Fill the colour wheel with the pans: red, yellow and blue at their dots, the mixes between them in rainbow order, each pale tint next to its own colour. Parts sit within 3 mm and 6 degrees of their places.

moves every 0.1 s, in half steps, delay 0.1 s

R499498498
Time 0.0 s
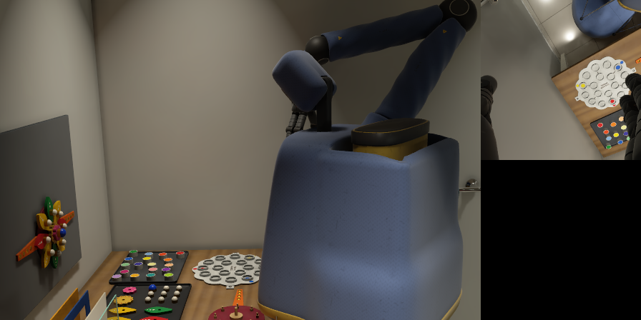C511 R556575710501600500440500420152t500408677i515590678m485590678e668474680

B495498500
B483493500
B469488500
B458483501
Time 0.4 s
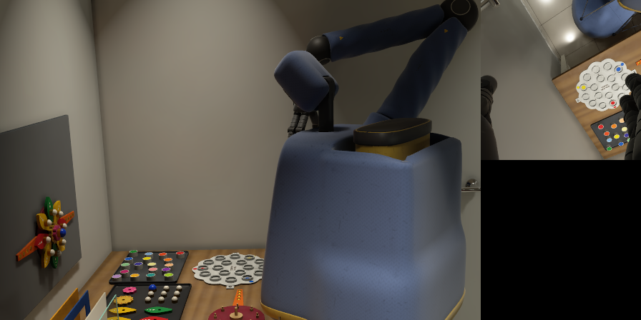C511 R560575709501600499440500420152t500408677i515590678m485590678e671474679

R509496492 B454481500
B456482500
B465487500
B480492500
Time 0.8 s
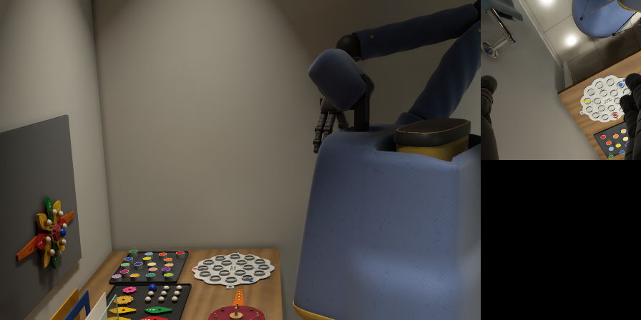C511 R581575703500600500440500420152t500408677i515590678m485590678e690474674

B493499503
B498507511
B496516523
B492523534
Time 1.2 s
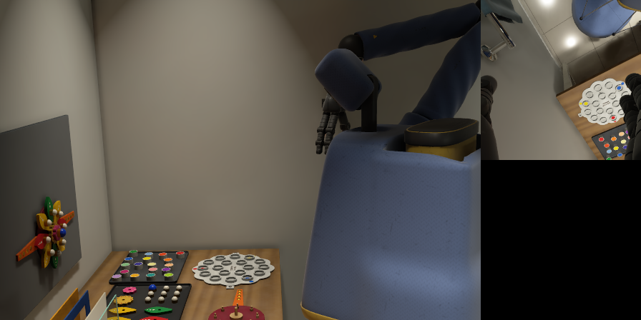C511 R578575700501600499442500418152t500408677i515590678m485590678e690474673

B489530545
B487536555
B485542564
B482546570
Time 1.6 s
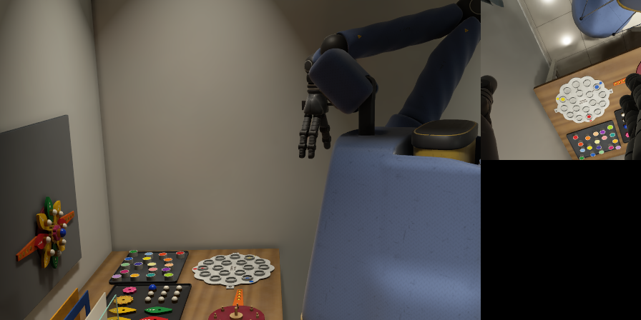C511 R560575684500600500453500412152t500408677i515590678m485590678e678474673

B481549575
B480551580
B479553582
B479553582
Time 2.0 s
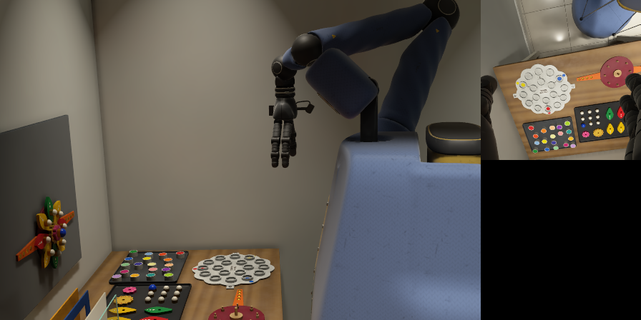C511 R533575653501600500474500403152t500408677i515590678m485590678e651474668

B479552579
B480550576
B482547571
B484542564
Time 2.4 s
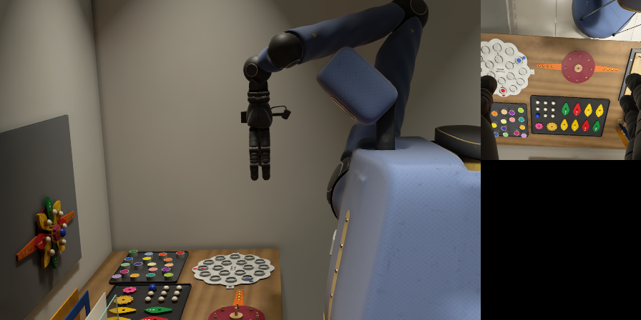C511 R514575615501600500497500400152t500408677i515590678m485590678e625474657

B486536556
B489530547
B492524536
B495517524
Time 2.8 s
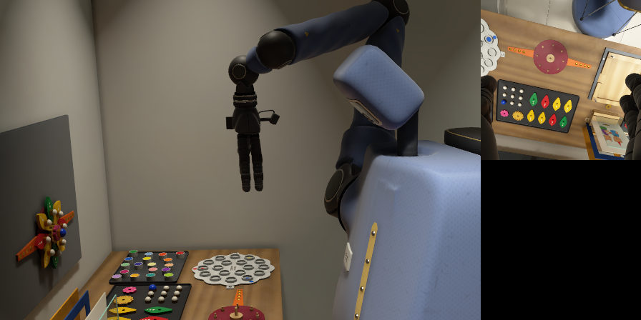C511 R505575588501600500513500401152t500408677i515590678m485590678e607474645

B497509513
hold
hold
hold
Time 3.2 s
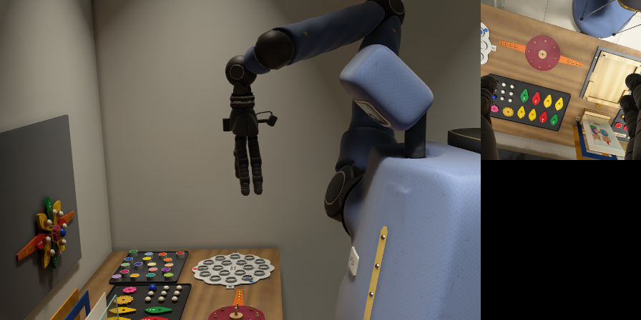C511 R504575582501600500516500401152t500408677i515590678m485590678e603474642

hold
R501496495t500501500i500499500m500499500
R499498503t500509500i500491500m500491500
R493498516500502500500t500512500i500488500m500488500
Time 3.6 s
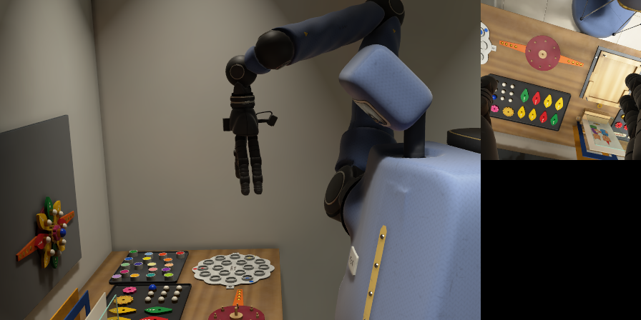C511 R504575582501600500516500401152t500409677i515589678m485589678e603474641

R483498541500506500500t500511499i500489499m500489499e480522536
R470500567500508500500t500508499i500490499m500490499e456544571
R460506589500508500500t500506500i500489500m500489500e442560589
R455510600502508499500t500506500i500488500m500488500e453548566
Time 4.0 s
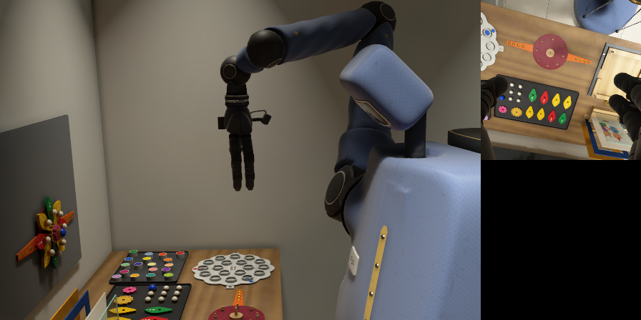C511 R500575593500600499512499401128t500423676i515573678m485573678e599478649

R456522601504508500500t500506500i500488500m500488500
R458532600505508501500t500507500i500488500m500488500
R456546601505508501500t500508500i500488500m500488500
R455558607503508501500t500509500i500488500m500488500e479512515
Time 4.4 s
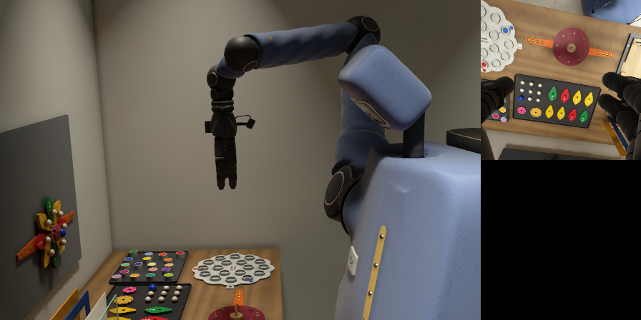C511 R489582617501600499505499400102t500432677i515557678m485557678e590489662

R453564608503508501500t500509500i500488500m500488500e482498501
R456564606505508501500t500509500i500488500m500488500e476506510
R457564603505508501500t500509500i500488500m500488500e467524527
R456566606504508502500t500510500i500488500m500488500e463534536
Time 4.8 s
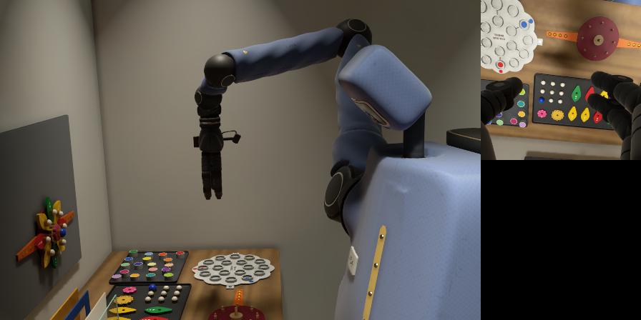C511 R480594636502600499501499400080t500442677i515544678m485544678e586489663

R455566607504508502500t500510500i500488500m500488500
R456564606504506502500t500512500i500488500m500488500
R456564606504508502500t500512500i500495500m500495500
R458564605504508502500t500512500i500495500m500495500
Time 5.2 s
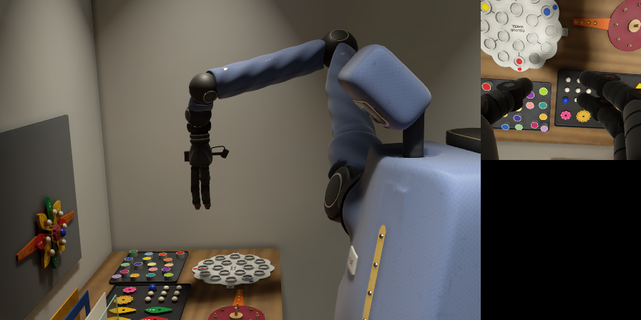C511 R469610662501600499495499400050t500457677i515529678m485529678e575498671

R455564604504508502500t500512500i500497500m500497500
R455564604504508502500t500505500i500499500m500499500
R454564605504508502500t500503499i500496499m500496499
R456566606504508502500t500504500i500499500m500499500e440544525
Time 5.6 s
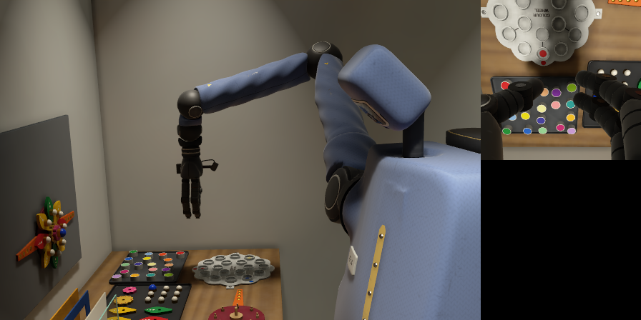C511 R460622681501600499489499401038t500467677i515527678m485527678e567504676

R455564604504508502500t500503500i500499500m500499500
R457562603504508502500t500505499i500498499m500498499
R459564599503508501500t500501500i500500501m500500501
R461566594503508501500t500503500i500498500m500498500
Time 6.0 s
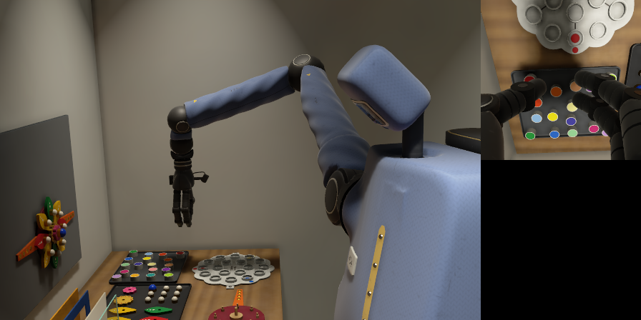C511 R451636703501600499484499401032t500471676i515525677m485525677e555513681

R466564579504506502500t500501501i500501501m500501501
R474562562504506502500
R484562543504508502500i500501500m500501500
R490560527502508503500
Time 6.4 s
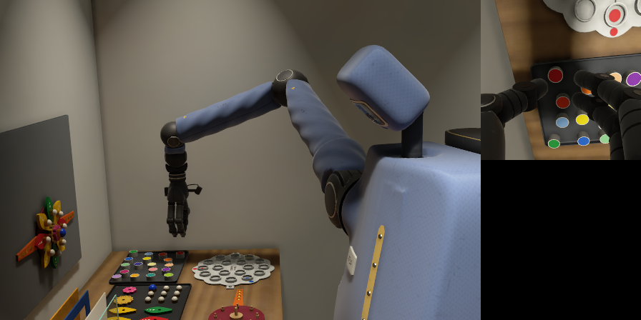C511 R444651719501600499479500402031t500472677i515526678m485526678e543524685

R496552512502508503500
R499544503501508502500
R502530499503508501500
R501522497501506502500
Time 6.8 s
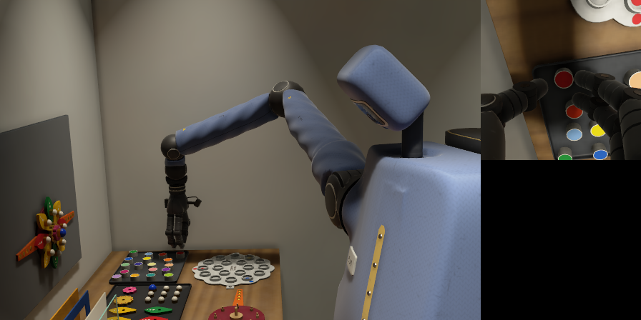C511 R443662721501600500473500404031t500472677i515526678m485526678e541533688

R501508497501504502500
R503502498
hold
hold
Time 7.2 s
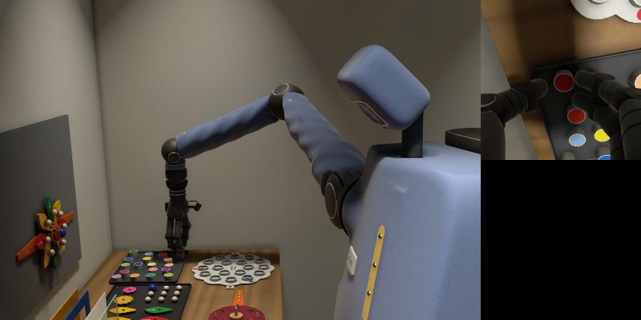C511 R443664721500600500471500404031t500472677i515526678m485526678e541535689

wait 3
R502494496
R504494495
R504494495
hold
hold
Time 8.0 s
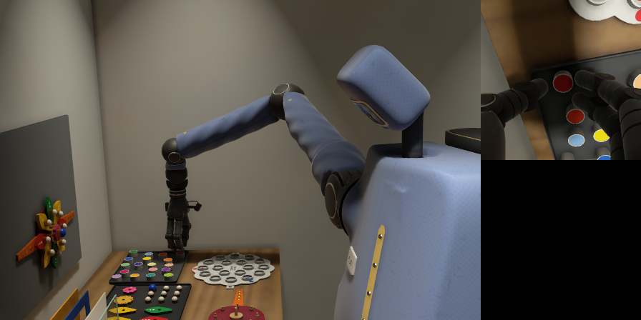C511 R443664721500600500471500404031t500472677i515526678m485526678e541535689

R499502498
R497510499
R497518499
R499522498
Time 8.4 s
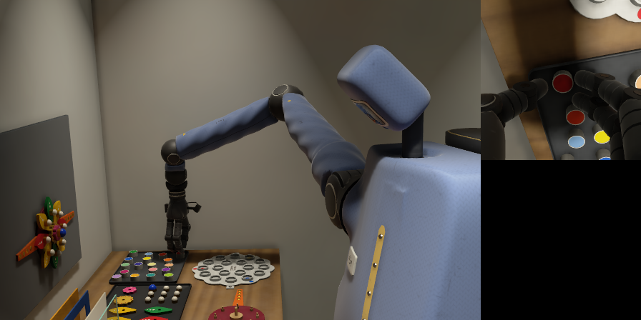C511 R442666721500600500471500404031t500472677i515526678m485526678e540536689

R501518497
R503512498
hold
R503498498
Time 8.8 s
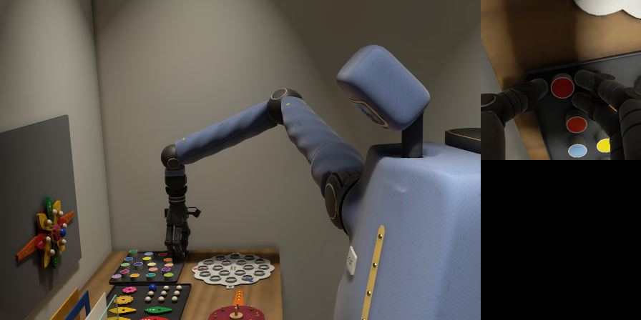C511 R442670721500600500471500404031t500472677i515526678m485526678e540539690

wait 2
Rt500506500i500495500m500495500
hold
Rt500506500i500495500m500495500
Ri500495500m500495500
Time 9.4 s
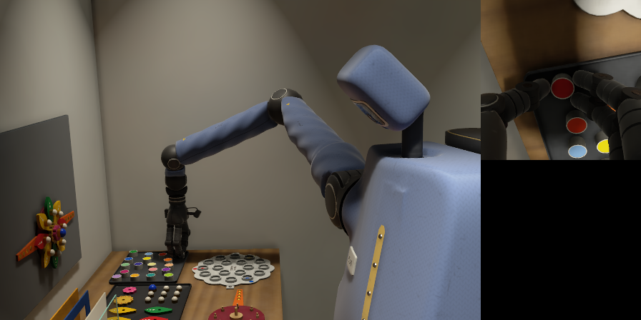C511 R442670721500600500471500404024t500476677i515523678m485523678e540539690

Rt500503499i500498500m500498500
Rt500506498i500497499m500497499
Rt500509497i500495498m500495498
Ri500494497
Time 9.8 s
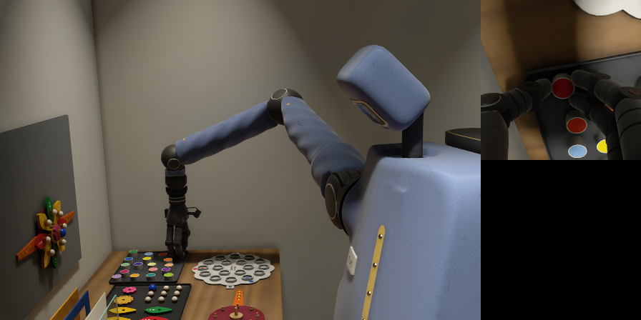C511 R442670721500600500471500404021t500478677i515522679m485521679e540539690

R502492499t500509497i500493498m500493498
R502486499i500493498
R503474498
R504464495
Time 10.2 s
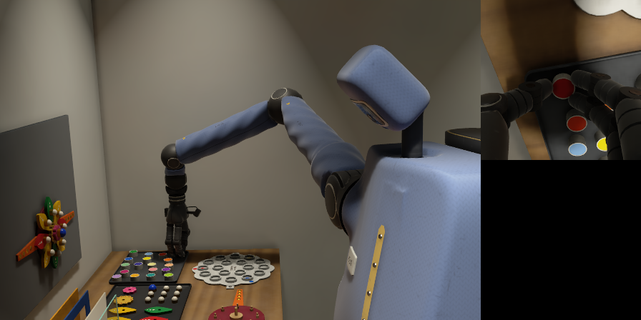C511 R442669721500600500471500404020t500479677i515521678m485521678e540539690

R511458487500496500500
R521460469500492500500
R540470446500488500500e531464493
R557482424500484500500
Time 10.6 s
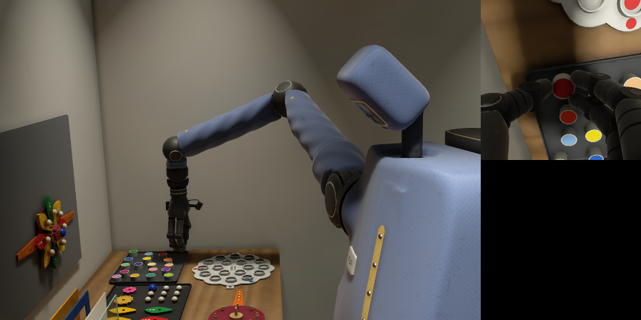C511 R445662717500600501474501403020t500479677i515521678m485521678e543533688

R568494412499482498500
R571502408499482498500
R565506414499482498500
R551510430497482499500
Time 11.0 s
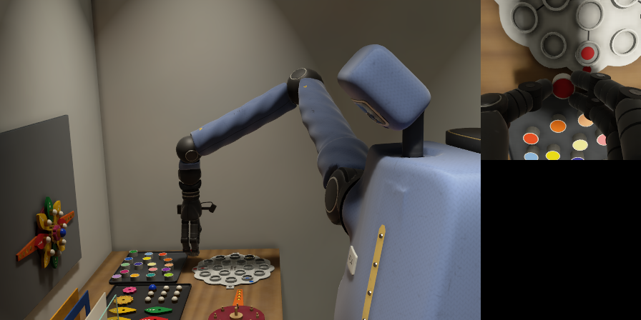C511 R458661699500600501487501401020t500479677i515521678m485521678e554524686

R537508452497486499500
R521506473497492499500
R511502487499496498500
R504498495500498500500
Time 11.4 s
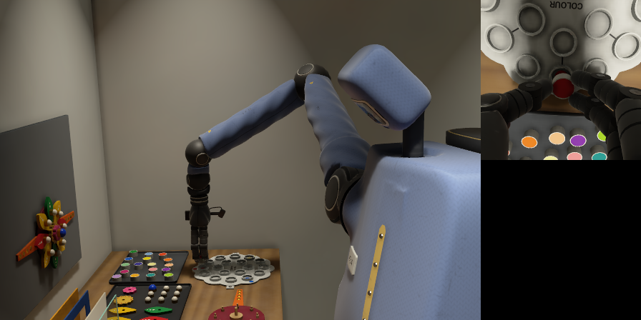C511 R465663690500600500495500400020t500479677i515521678m485521678e560520685

hold
hold
R503496498
R502498499
R501500502
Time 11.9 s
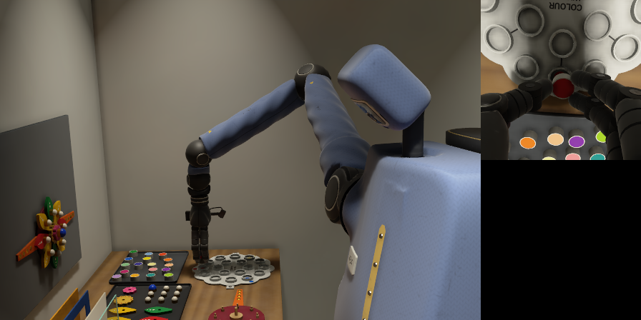C511 R465663690500600500496500400020t500479677i515521678m485521678e560520685

R500504504
R502508503
R501512502
R500516500
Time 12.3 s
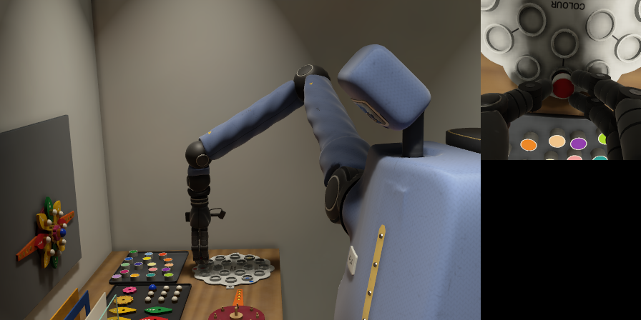C511 R465665691500600500496500400020t500479677i515521678m485521678e560521686

R502516499
R502514499
R502506499
hold
